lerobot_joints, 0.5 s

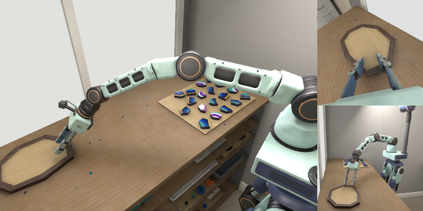R joints -17 76 22 44 3 25 -38, 763 433 62, 42 52 -74, 78 -63 0, 48. Torso joints 432. Base. Camera 41 708 754, 49 -63 -61, -79 -61 -1
{"j1.pos": -16.8, "j2.pos": 76.3, "j3.pos": 22.4, "j4.pos": 44.0, "j5.pos": 3.4, "j6.pos": 25.0, "j7.pos": -38.3, "grip.pos": 35, "t1.pos": 432.3, "forward.pos": 0.0, "left.pos": 0.0, "turn_left.pos": 0.0}

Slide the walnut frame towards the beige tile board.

{"j1.pos": -16.4, "j2.pos": 77.7, "j3.pos": 23.4, "j4.pos": 44.2, "j5.pos": 3.2, "j6.pos": 24.0, "j7.pos": -40.0, "grip.pos": 35, "t1.pos": 432.3, "forward.pos": -0.1, "left.pos": 0.2, "turn_left.pos": 0.0}
